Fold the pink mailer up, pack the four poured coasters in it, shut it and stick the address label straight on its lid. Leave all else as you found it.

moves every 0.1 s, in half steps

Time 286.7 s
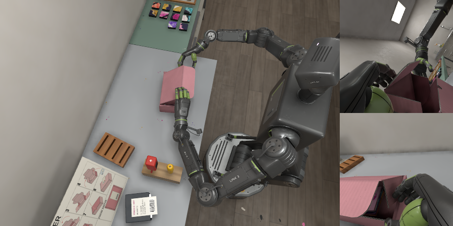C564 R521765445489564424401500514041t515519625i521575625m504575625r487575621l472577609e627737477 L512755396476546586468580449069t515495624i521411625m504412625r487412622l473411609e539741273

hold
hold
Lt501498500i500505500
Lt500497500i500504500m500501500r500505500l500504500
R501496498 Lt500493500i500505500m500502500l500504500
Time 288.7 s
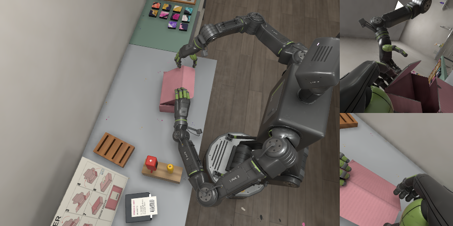C564 R520740432507599490401508509058t515510625i521584625m504584626r487584621l472586609e603710475 L511756396477546586468580448068t516495625i521410625m504414625r487418622l473416609e539741273

R492508410522498496500 Lt500499500
R492528424507498499500 Li500504500
R491538453501498503500
R489542481500500504500
R488544496499500506500
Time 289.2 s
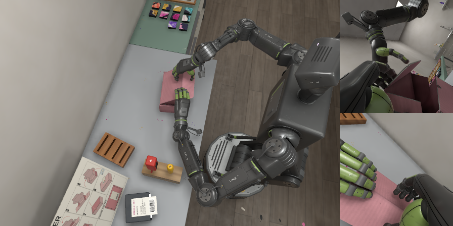C564 R516748417507600501401506509058t515510625i521584625m504584626r487584621l472586609e592712467 L511756396477546586469580448068t516494624i521410625m504414625r487418622l473416609e539741273

R491534500499500506500 L496490494501496494500
L489472481499488484500t499500500
R503502499 L481468477499478470500i500502500
L474480485499468459500i500499500m500498500r500493500l500495500
Rt501500500 L469494495496462451500l500494500
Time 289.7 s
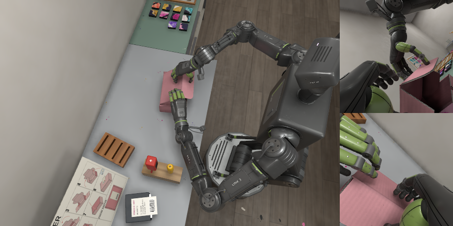C564 R515751416505600501401505509059t514510624i521584625m504584626r487584621l472586609e593715467 L506751392474554580501583444067t515494624i521413625m504413625r487415622l473413609e542741269

L468498502498462447500
Rt501500500 L466500501498462447500
L465502498495460448500
R502498501 L465500498495460448500e508536538
Re499494502 L464500500498460447500e498526544
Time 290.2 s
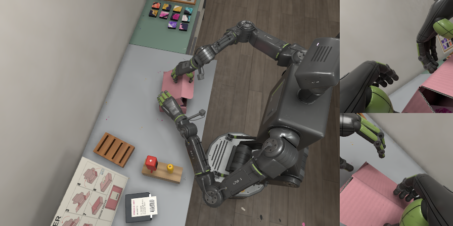C564 R515751417505600500401505509059t515510624i521584625m504584626r487584621l472586609e593715467 L496753391478569569559566453067t515494624i521412625m504412625r487412622l473410609e546752275

L464498500497462449500e492520552
Rt501501500 L464500500495462448500e485512555
L462502499495460448500
L462502499495460448500
L462502501494464450500
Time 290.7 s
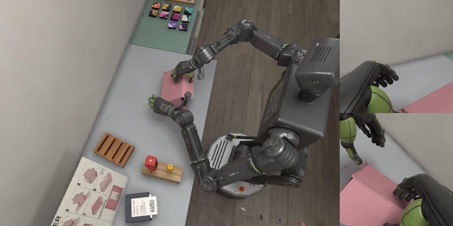C564 R515751417505600500401505509059t515510624i521584625m504584626r487584621l472586609e593714467 L486754390492579561595524481067t515494624i521412625m504412625r487412622l473410609e542755290

L459506506495470453500
L452516523499482463500
Rt500501500 L444530543501498476500
L440542559505512489500
L441550571509522496500
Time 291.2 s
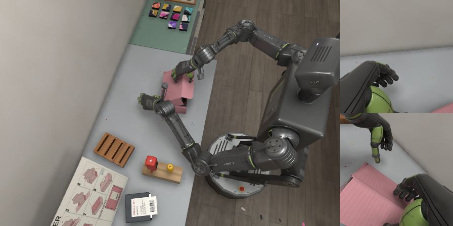C564 R515751417505600500401505509059t515510624i521584625m504584626r487584621l472586609e593714467 L471762401511578562599499484067t515494624i521412625m504412625r487412622l473410609e536750307

L457556570512524499500
L479558563516522499500
L499558555516520499500
L511554548516516499500
L521542538513510500500
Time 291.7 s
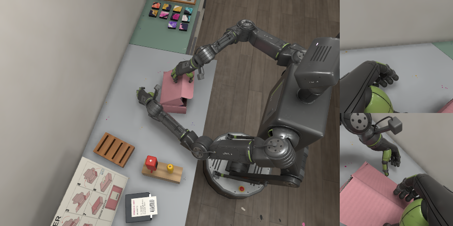C564 R515751417505600500401505509059t515510624i521584625m504584626r487584621l472586609e593714467 L469777418526568568594499465067t515494624i521412625m504412625r487412622l473410609e536746324

L526526524506504501500
Rt499501500 L523510512502502501500
L513502505
hold
hold
hold
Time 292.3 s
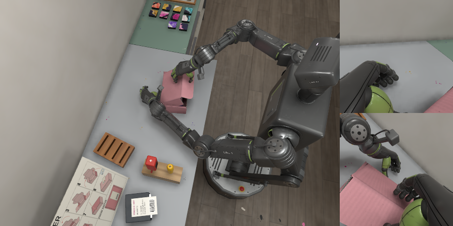C564 R515751417505600500401505509059t515510624i521584625m504584626r487584621l472586609e593714467 L472780421527567569593500464067t515494624i521412625m504412625r487412622l473410609e538749326

hold
hold
L504496497
hold
L504496497
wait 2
R497512501502500519500
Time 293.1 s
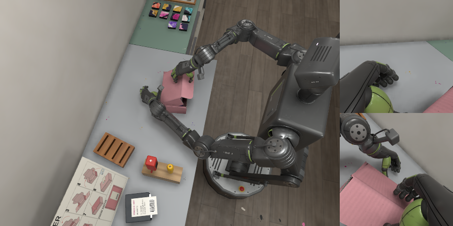C564 R515751417505600500401505509059t515510624i521584625m504584626r487584621l472586609e593714467 L472780421527567569593500464067t515494624i521412625m504412625r487412622l473410609e538749326

R493526501502500535500
R488532501501500530500
R483532503501500516500
R483534503t500503500
R491536500500500500500t500505500 Lt501500500
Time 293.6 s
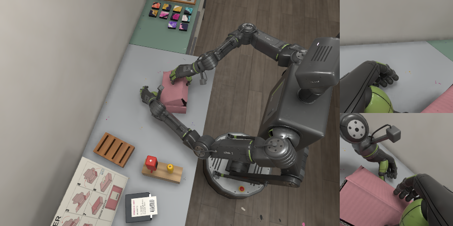C564 R511759417486599501401486509062t514506624i521584625m504584626r487584621l472586609e597721469 L472780420527567569593500464066t514493625i521412625m504412625r487412622l473410609e538749326

R501538498500500496500t500506500 Lt501501500
R506536496500500491500t501507500 Lt501502500
R508528497i500498500m500497500r500494500l500494500
R503516499498500495500t501511500i500496500m500496500
Rt501512500i500495500 Lt501504499
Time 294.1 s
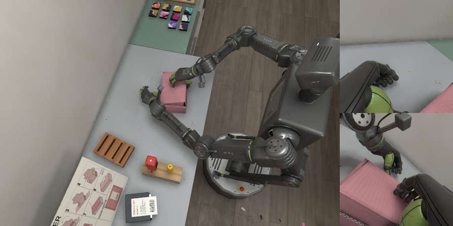C564 R512765417489599501401489509064t514505624i521583625m504585624r487581621l473583609e597724468 L472780420527567569593500464065t514492625i521412625m504412625r487412622l473410609e538749326

Rt501514500
R504506497499500493500 Lt502504499
R506502492498500470500t501509501i500500501m500501501r500505501l500504500 L503498499t502505500
R510496485494500445500t500498501i500509501m500508501r500514501l500513499 Lt502506500
R513498480493498447500t500490500i500513500m501512501r500519500l500515497e448464465
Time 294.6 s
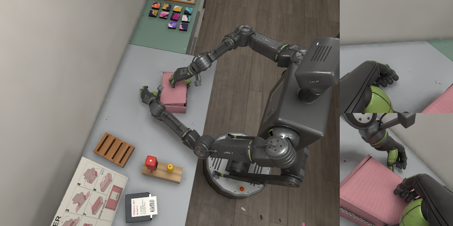C564 R513765416509600500401509509065t515507625i521587626m503588625r487584622l472586609e592720465 L472780421527567569593500464067t515494624i521412625m504412625r487412622l473410609e538749326

R512504481495498461500t500487499i500513499m501511500r500515499
R512512490t500491499i500509498m501509500l500506497
R509518496499500493500i500503500m501506500 Lt500503500
R505520498m501505500 Lt500502500
Ri500499500 L502496496
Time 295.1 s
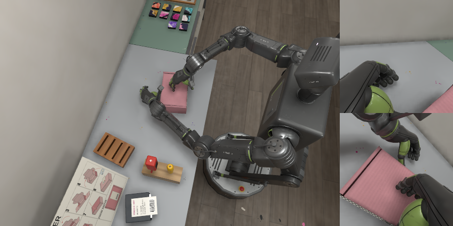C564 R515767414525597498404525508089t515495624i521600625m504599625r487599622l473595607e587718461 L472780420527567569593500464068t515495624i521412625m504412625r487412622l473410609e538749325

R504486497 L488492485
R504456497i500499499 L473486473
R501430498i500499500m500500501 L466480465500498500500t499500500
R504428497500498500500m500497500 L468480466t499498500
R504454497 L484488478
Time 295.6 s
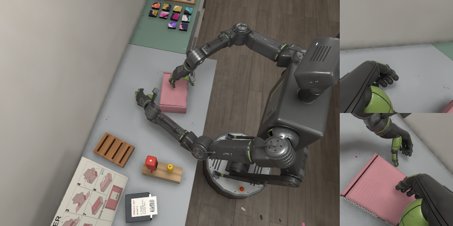C564 R515756414526597498404526508090t515495624i521598625m504601626r487599621l473595607e586713461 L465777414527567569593500464069t515496624i521412625m504412625r487412622l473410609e535746324

R503482499 L497494492t500498500
Ri500501500m500499500
hold
hold
hold
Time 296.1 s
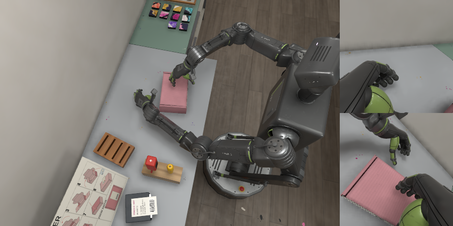C564 R515754414526597498404526508089t515495624i521599625m504599625r487599621l473595607e586712461 L465776413527567569593500464067t515494624i521412625m504412625r487412622l473410609e535745323

L505488469498488513500t500494500i500505500m500505500r500504500l500504500
L506482440496478525500
L508480428496474529500t500499500i500501500m500501500r500505500l500504500e521542410
L512478423494472533500t500491500i500505500m500502500r500507500l499505500e531540417
L520476412493470537500t500496500i500505500m500505500r500504500e553554426
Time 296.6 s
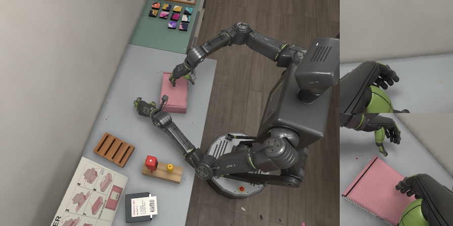C564 R515754414526597498404526508089t515495624i521599625m504599625r487599621l473595607e586712461 L465773398498573569597519483059t515489624i521416625m504415625r487417622l473416609e540755304

L529476403493466541500t500489500i500512500m500512500r500510500l500510500e577568441
L542478396492462543500t500497500i500505500m500511500r500505500l500504500e599572452
L555480391492460543500t500490500i500511500m500511500r500511500l500510500e614570462
L566484392491462540500t500494499i500504499m500501499r500506500l500505500
L574490394490464537500t500501500i500501500m500501500r500502500l500502500
